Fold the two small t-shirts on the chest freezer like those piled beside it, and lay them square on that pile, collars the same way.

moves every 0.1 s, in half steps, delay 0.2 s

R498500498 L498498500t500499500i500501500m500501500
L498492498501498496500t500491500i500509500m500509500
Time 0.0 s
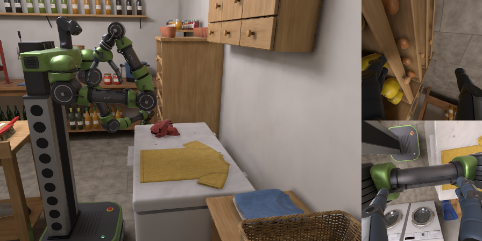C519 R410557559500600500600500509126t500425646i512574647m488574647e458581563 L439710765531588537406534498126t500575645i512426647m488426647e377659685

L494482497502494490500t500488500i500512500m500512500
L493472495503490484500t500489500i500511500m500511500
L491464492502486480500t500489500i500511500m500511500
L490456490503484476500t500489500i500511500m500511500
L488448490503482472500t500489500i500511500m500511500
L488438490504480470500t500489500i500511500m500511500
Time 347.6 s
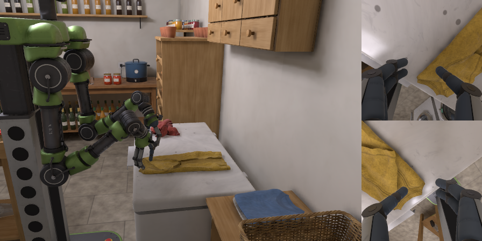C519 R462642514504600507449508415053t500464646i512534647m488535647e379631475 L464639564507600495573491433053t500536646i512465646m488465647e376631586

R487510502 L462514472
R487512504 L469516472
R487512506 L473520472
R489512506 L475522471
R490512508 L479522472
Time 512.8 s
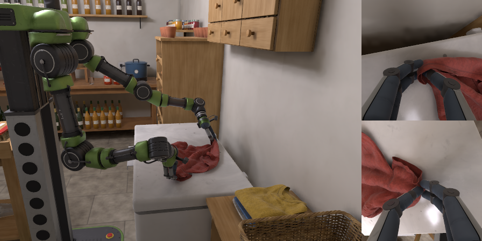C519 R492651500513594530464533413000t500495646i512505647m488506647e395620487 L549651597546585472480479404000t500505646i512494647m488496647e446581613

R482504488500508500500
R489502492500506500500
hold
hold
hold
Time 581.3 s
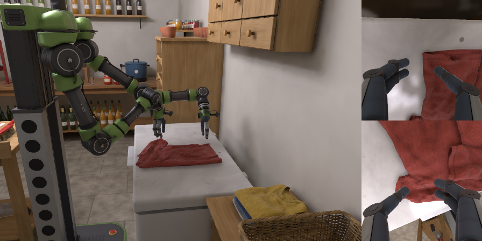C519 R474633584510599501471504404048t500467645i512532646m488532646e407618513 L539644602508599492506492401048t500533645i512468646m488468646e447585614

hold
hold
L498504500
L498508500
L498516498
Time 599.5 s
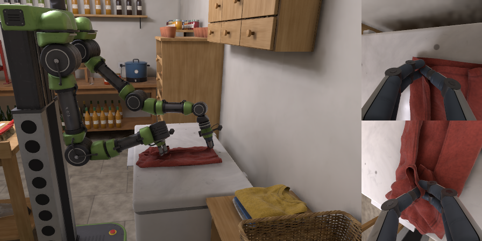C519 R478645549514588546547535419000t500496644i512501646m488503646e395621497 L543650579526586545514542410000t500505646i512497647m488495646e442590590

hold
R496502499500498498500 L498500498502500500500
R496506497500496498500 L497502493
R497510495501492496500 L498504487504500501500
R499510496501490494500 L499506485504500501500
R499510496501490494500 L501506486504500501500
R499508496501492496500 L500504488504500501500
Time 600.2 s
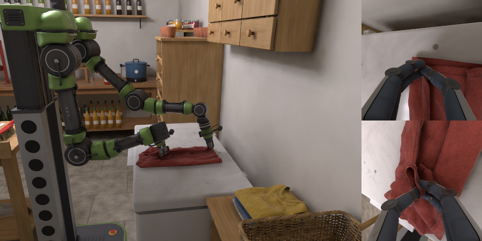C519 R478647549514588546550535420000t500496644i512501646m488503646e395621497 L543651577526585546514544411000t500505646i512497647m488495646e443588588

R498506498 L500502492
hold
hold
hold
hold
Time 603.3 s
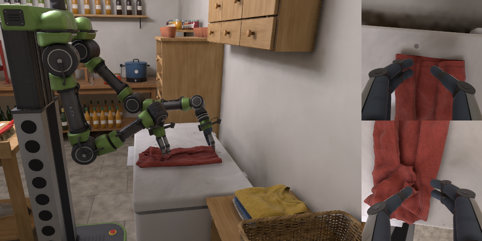C519 R481639542522597506538497407034t500474645i512525646m488525646e400620500 L543643570532594509515505401032t500525645i512476647m488476647e437595596

R499480506498508500500 L488484512
hold
R498496500500502500500
hold
hold
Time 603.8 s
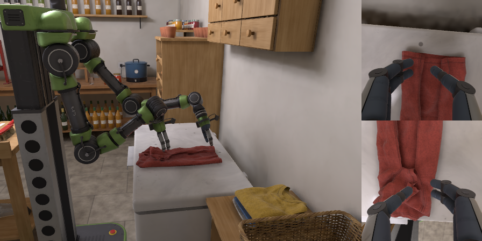C519 R481635543522597503532496405034t500474645i512525646m488525646e401620501 L541641572532594509515504401032t500525645i512476647m488476647e435597597

R498502510500502500500 L488494508498498502500
R496506520500504502500 L479490514
R494512529501508504500 L470486521495496503500
R494514533501510504500 L465484524495496503500
R494520533501510506500 L461484525495494505500
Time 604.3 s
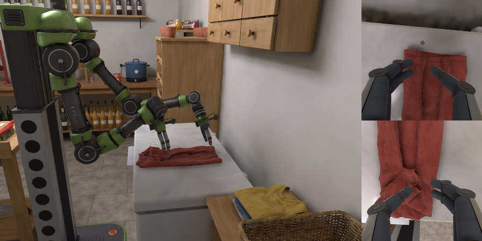C519 R481636544522598503531496405034t500474645i512525646m488525646e401620501 L539640574531595508516503401032t500525645i512476647m488476647e434598597

R494522531501512506500 L456482526495494505500
R493528527501512506500 L452482526495494505500
R494532521501512504500 L448482525495494505500
R493536517501510504500 L445484522495492507500
R493538513501508504500 L441486521495492507500
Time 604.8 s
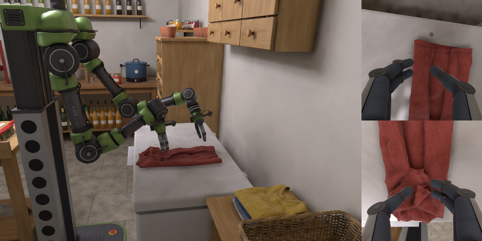C519 R480641551517598502522498403034t500474645i512525646m488525646e401620502 L530637579527596505520500402032t500525645i512476647m488476647e427604601

R494538509501508504500 L437488519495490507500
R495538505 L434490516493488505500
R497536504502506502500 L431490511493486505500
R498530502 L427490510493486505500
R498520502 L423490510493486505500
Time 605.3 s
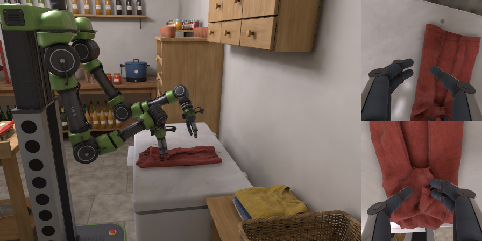C519 R479648553514599502518499402034t500474645i512525646m488525646e399620501 L519634583523597503527497404032t500525645i512476647m488476647e420608603

R498510502500502500500 L425492510493486505500
L444496506
R498500500
L488498500
hold
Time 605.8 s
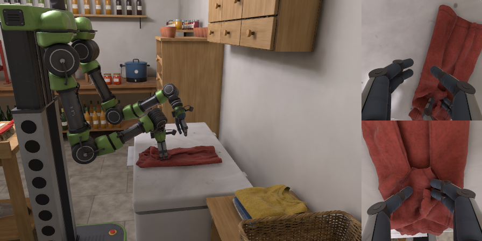C519 R479652553514599502516500401034t500474645i512525646m488525646e398620501 L505633584521598501535493407032t500525645i512476647m488476647e408614604

L498498500
hold
R496490499t500491500i500509500m500509500 L484496501498496500500t500508500i500492500m500491500
R496474499500502500500t500490500i500510500m500510500 L459496502496492501500t500511500i500489500m500489500
R496460497502504500500i500509500 L435496502493488503500m500490500
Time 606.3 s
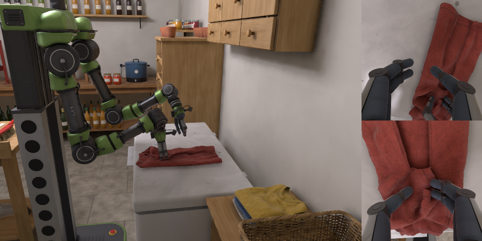C519 R479652553514599502516500401037t500472645i512526646m488526646e398620501 L504633584520598500536493407035t500527646i512475647m488475647e407615604

R495450495502506500500 L420496501493486505500
R491450492502510500500 L417496498493484505500
R488456488504516501500 L420498495493484503500
R482462478506522501500 L420500491493484503500
R475464471508526502500 L421500487495482503500
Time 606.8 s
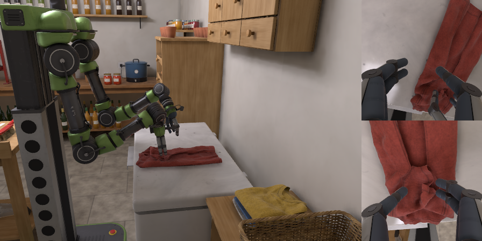C519 R478643552514599503510501401054t500464645i512535646m488535646e399620501 L489632584518598498545490411053t500536645i512465647m488465647e394619605

R468468463508530502500 L422500483495482503500
R463472458510532502500 L424500481496482501500
R462478456510532502500 L428502480496484501500
R462486456510532502500 L431502479496484501500
R463492460510530502500 L437502478496484501500
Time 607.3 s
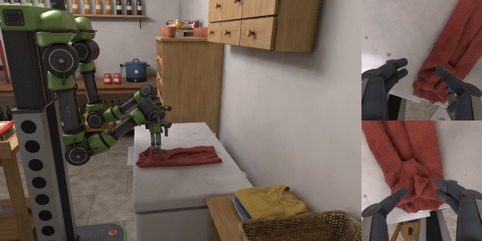C519 R473637546513599506492507401054t500464645i512535646m488535646e393621498 L475633581517598497555487417054t500536645i512465647m488465647e382621605

R464496463510530500500 L441504479494484501500
R468498467510530500500 L445504477494486499500
R469500470510528500500 L450506476494486499500
R471500472508526500500 L454508473494486497500
R472498474508524500500 L459508472494488497500
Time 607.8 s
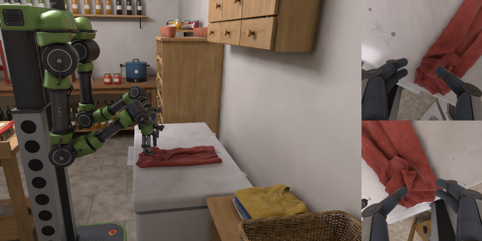C519 R465636538514598511469515406054t500464645i512535646m488535646e377620493 L462634576518598495564484425054t500536645i512465647m488465647e366621607

R476498477506522499500 L463508471494488497500
R479498482506518499500 L466508473494490497500
R484500487504514499500 L474506479494492497500
L484504487
R494500497 L493502495498498500500
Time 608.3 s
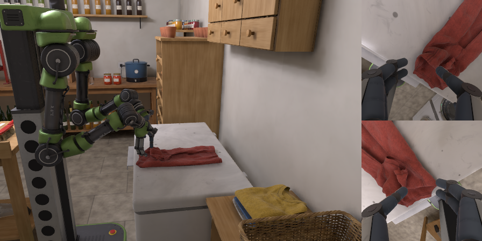C519 R461636533516598514455520413054t500464645i512535646m488535646e367618491 L455635571520598493570480431054t500536645i512465647m488465647e357619611

hold
hold
hold
L498498500
hold
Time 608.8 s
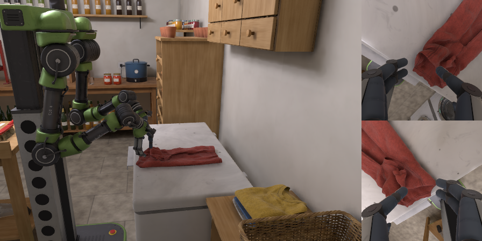C519 R460636533517598514454520413054t500464645i512535646m488535646e365618491 L454636570520598492571480432054t500536645i512465647m488465647e356619612

L498498498
L498500498
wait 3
R494506497500502502500 L501504506500500502500
R489514496499502504500 L504510511501498504500
R483522495497504507500 L507514518501498506500
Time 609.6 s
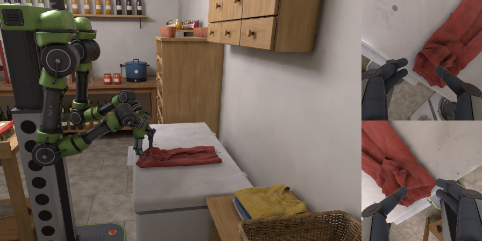C519 R460636533517598513454520414054t500464645i512535646m488535646e365618491 L454636570520598492571480432054t500536645i512465647m488465647e356619612

R479526494497504507500 L508518520500498508500
R477532494496504509500 L508520520500500510500
R479536494494504509500 L506522520500500510500
R481538494494504511500 L505524517502498511500
R485540495494504511500 L504526513500498510500
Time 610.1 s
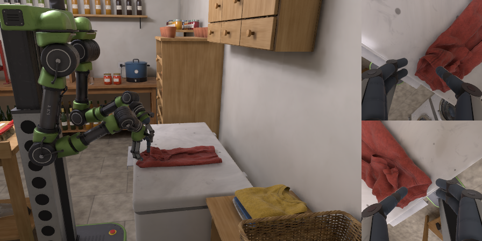C519 R457641531512599511451516414054t500464645i512535646m488535646e363617490 L456639573515599492572484433054t500536645i512465647m488465647e357619610

R489542496496504511500 L502528509500498510500
R492542498496504509500 L499528504500498508500
R496540499 L496528501
R496536499 L493528497
R498532500 L489528496
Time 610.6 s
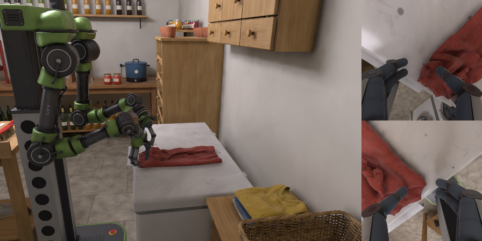C519 R454650531505600507447508415054t500464645i512535646m488535646e362617489 L456645575508599493574489434054t500536645i512465647m488465647e359620609

R498528500 L487524493
L483522491
R498508500 L483520491
L481518490
L482516488
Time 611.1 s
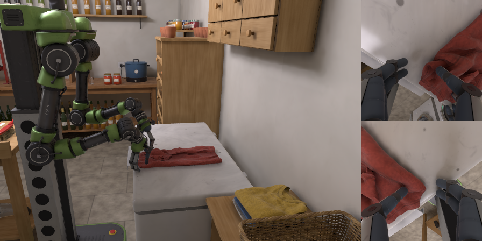C519 R454655530504600507447508416054t500464645i512535646m488535646e361616489 L454650574508599493574489434054t500536645i512465647m488465647e357619610

L482514488
Rm500501501 L484512489
R498502500500500500500i500501501 L485510491
L487508491
L489508492
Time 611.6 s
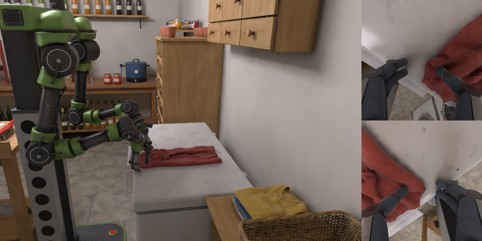C519 R454655530504600507447508415053t500464645i512534646m488534646e361616489 L451654572508599493574489434054t500536645i512465647m488465647e353618612

L489506492
L491506494
Ri500502500 L493504497
Rm500502500 L494502497
hold
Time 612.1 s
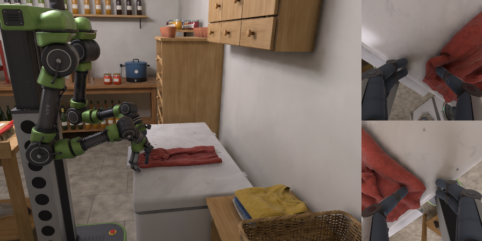C519 R454655530504600506447508415053t500464645i512534647m488534647e361616489 L449655570508599493574489434054t500536645i512465647m488466647e351618613

Lm500499500
hold
Rm500502501
Lm500498500
R502504502t500505500i500496500m500496500 L502502498498500498500t500495500i500505500m500505500
R504504509502500498500i500495500m500495500 L507502493496500497500
R506504513505500497500t500505500 L510502490495500495500t500495500
R508504514t500505500i500495500m500495500 L512502490495500495500t500495500i500505500m500505500
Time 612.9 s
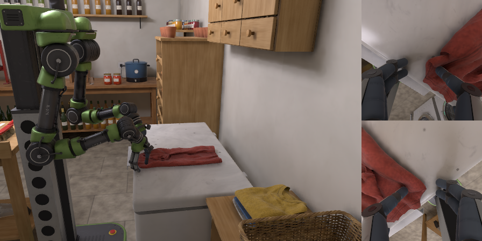C519 R454655531504600506447508415049t500467645i512533646m488534646e361616489 L449655570509599493574489434048t500533645i512468647m488468646e351618614

R506504511507500497500t500505500i500495500m500495500 L509502494495500495500t500495500i500505500m500505500
R506504509t500505500 L507502495495500495500t500495500i500505500m500505500
R505504507507500497500t500505500i500495500m500496500 L507502495495500495500t500495500i500505500m500505500
R505504507507500497500t500505500m500496500 L505502495495500493500t500495500i500505500m500504500
R505504507507500495500t500504500i500496500m500496500 L507502495495500493500t500495500m500504500
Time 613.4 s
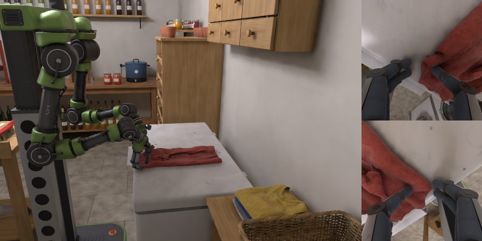C519 R456655533506599509447511416038t500473645i512528646m488530646e362617488 L450655568511599490573485434036t500527645i512473646m488474646e351618614

R504504509507500495500t500504500i500496500 L507502495493500493500t500495500i500504500m500504500
R503504507507500493500t500504500i500496500m500496500 L507502495492500490500t500495500i500504500m500504500
R503506507509500494500t500504500i500496500 L505502495490500490500t500495500i500504500m500504500
R503506507511500494500t500504500i500496500m500497501 L505502497490500488500t500495500i500504500m500504500
R505506507511500494500t500504500i500496501m500497501 L505502497490500488500t500495500i500504501m500504501
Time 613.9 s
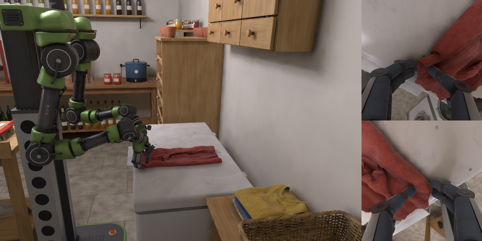C519 R456655534508599513448516416027t500480645i512523646m488526646e361616489 L452655567517598486572478435023t500520645i512480646m488480646e350618614

R503506507509500494500t500504500m500497501 L504502499492500490500t500495500i500504501m500503501
Rt500504500i500496500m500497501 Lt500495500i500504501m500504501
R502506502t500504500i500496500m500497501 L502502500496500497500t500495500i500505500m500505500
Rt500504500i500496500m500497501 Lt500495500i500505500m500505500
Rt500504500i500496500m500497501 Lt500495500i500505500m500505500
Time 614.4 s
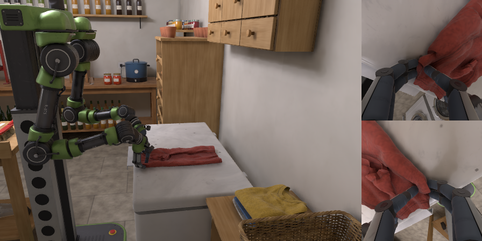C519 R457655535512598519448522417016t500486645i512518646m488520646e359616489 L452655567523595480571470436010t500512646i512486647m488486647e346616614

Rt500505500i500496500m500497501 Lt500495500i500505500m500505500
Rt500505500i500496500m500497501 Lt500494500i500505500m500505500
Rt500505500i500496500m500497501 Lt500494500i500506500m500505500
Rt500505500i500496500m500497501 Lt500494499i500507499m500506499
Rt500506500i500496500m500497501 Lt500498499i500508499m500507499
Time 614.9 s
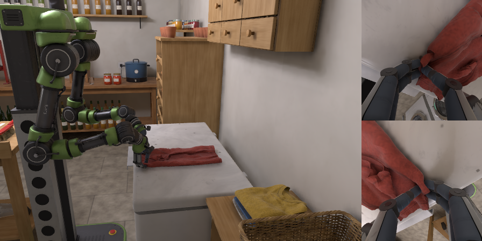C519 R457655535512597519448523417005t500491646i512512646m488515646e358616489 L453655567523595480571469436000t500507647i512491648m488492647e346616614

Rt500506499i500495500m500496500 Lt500498498i500504498m500508499
Rt500501499i500494500m500495500 L500502498t500485493i500511495m500510495
Rm500495500 Lt500474486i500519490m500517490
Ri500493499m500494500 Lt500467479i500525486m500523486
Ri500493499m500494500 Lm500523487
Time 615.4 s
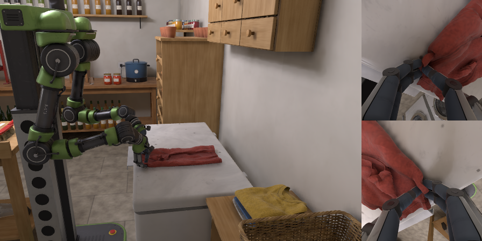C519 R457655535512597519448523417000t500492646i512509647m488510647e358615489 L453655567523595480571469436000t500507647i512493648m488494647e346616614

Ri500493499m500494499
Ri500498499m500493499 Lt500470481
Ri500497499m500497499
Rt500514493i500489495m500490495
R500496500t500524487i500481491m500483491 L500494500
R502488500500500498500t500530481i500475486m500477487 L502486500502498500500
R504480501503500496500 L502478500504498499500
R506474501503500494500i500476487m500478488 L504474501504496499500
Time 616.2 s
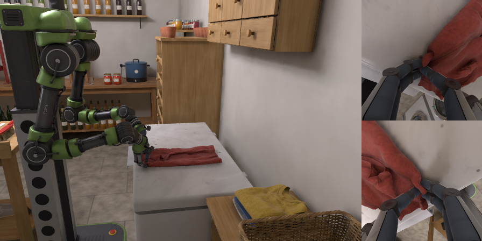C519 R457655535512597519448523417000t500492646i512506647m488505647e358616489 L453655566523595480571469436000t500505646i512493648m488495647e346616614

R506472501503500494500 L504472501506496499500
R506470501501500494500t500528483 L504470499
R508470502501500494500 L506468499506496499500
R510468502501500494500 L508468502
R512466502501500494500 L510466502503498496500
